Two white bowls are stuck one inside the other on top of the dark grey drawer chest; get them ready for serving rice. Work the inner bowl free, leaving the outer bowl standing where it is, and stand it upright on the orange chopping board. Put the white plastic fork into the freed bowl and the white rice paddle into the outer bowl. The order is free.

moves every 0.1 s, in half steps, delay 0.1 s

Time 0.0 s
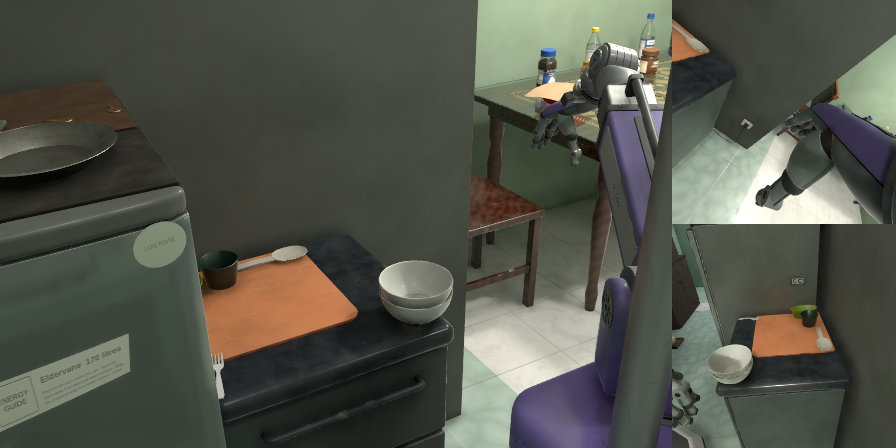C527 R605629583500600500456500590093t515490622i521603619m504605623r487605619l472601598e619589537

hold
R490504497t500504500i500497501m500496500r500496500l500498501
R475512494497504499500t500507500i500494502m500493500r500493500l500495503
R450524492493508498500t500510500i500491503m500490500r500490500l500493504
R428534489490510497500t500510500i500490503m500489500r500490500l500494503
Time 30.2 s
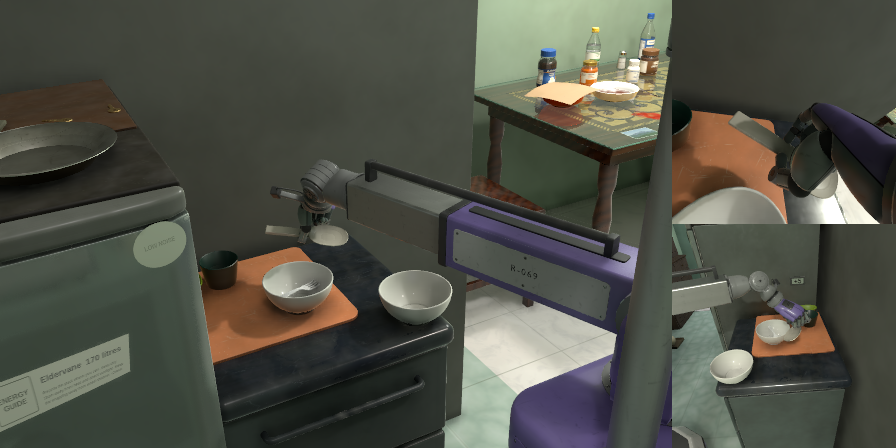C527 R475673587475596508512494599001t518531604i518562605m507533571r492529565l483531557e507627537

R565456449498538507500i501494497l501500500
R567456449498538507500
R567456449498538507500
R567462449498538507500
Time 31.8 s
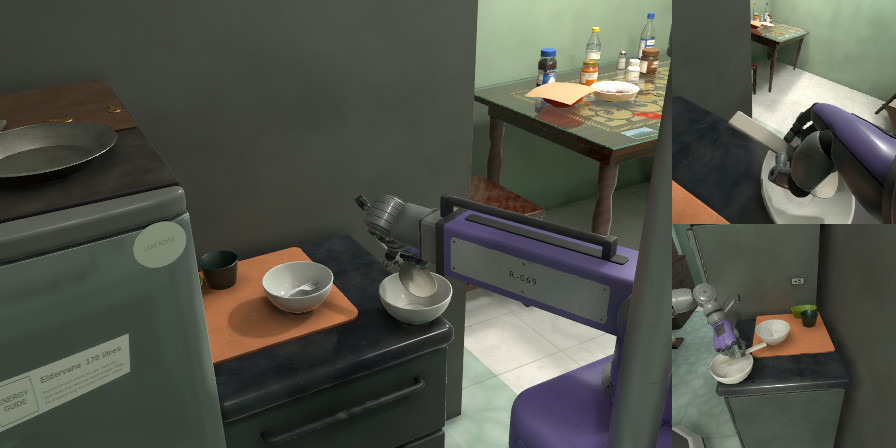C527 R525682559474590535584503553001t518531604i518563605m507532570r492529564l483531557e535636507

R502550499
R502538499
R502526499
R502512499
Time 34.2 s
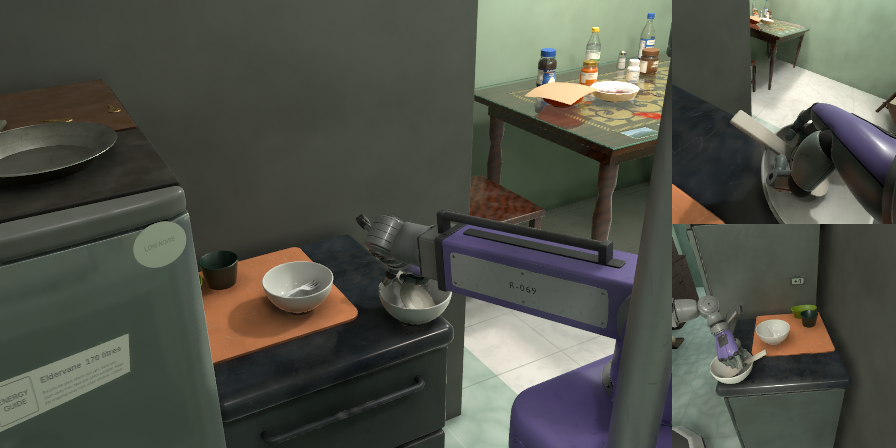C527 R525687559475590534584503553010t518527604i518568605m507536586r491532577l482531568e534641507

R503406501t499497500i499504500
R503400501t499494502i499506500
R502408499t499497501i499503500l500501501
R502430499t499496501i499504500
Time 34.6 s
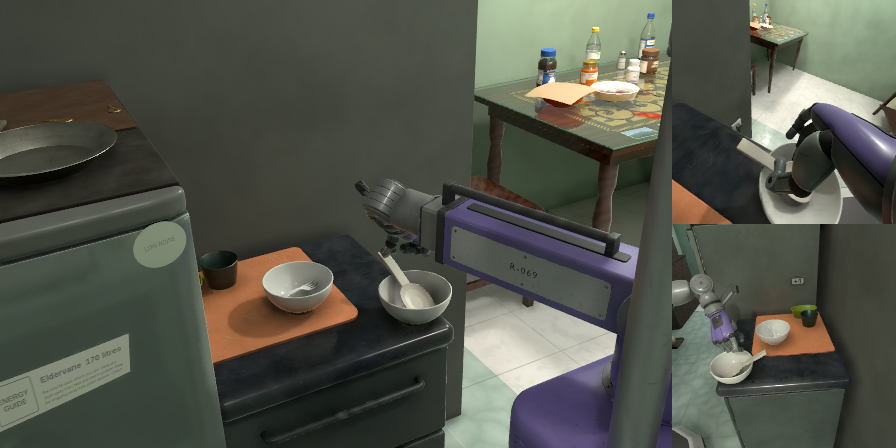C527 R525666559475591534584504553018t517522605i517573605m506537587r491532578l482532570e535623507

R503458501t499495502i499506500
Rt498491505i498509505
Rt499492504
hold
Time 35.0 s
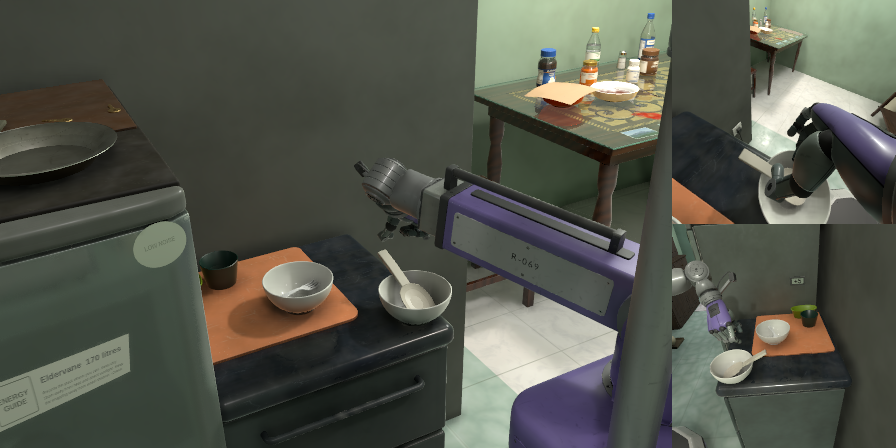C527 R525661559475591534584504553028t516516608i515581608m506537587r491532579l482532570e534619508

R502498499i500501501
hold
hold
hold
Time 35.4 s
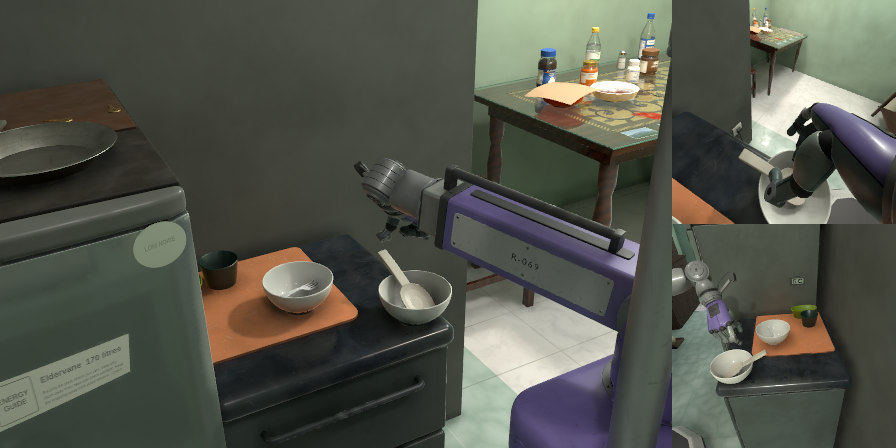C527 R525661559475590534584503553032t515512609i515583610m506537587r491532579l482532570e534619508

hold
hold
hold
hold
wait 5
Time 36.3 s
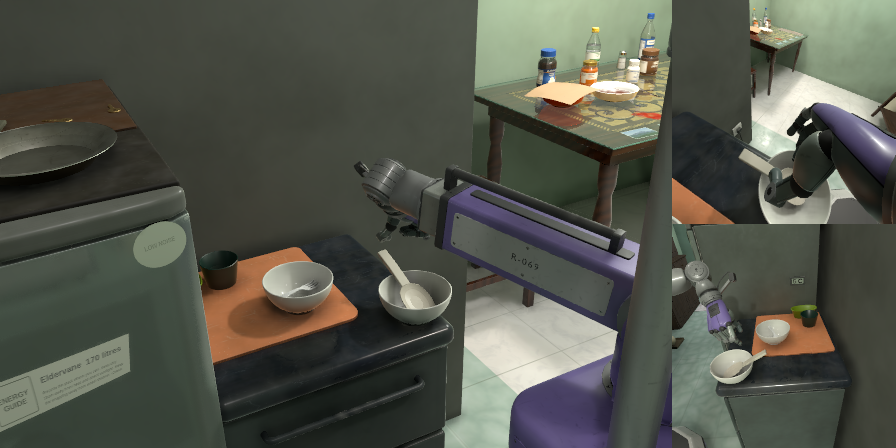C527 R525661559475590534584503553032t515512609i515583610m506537587r491532579l482532570e534619508

done
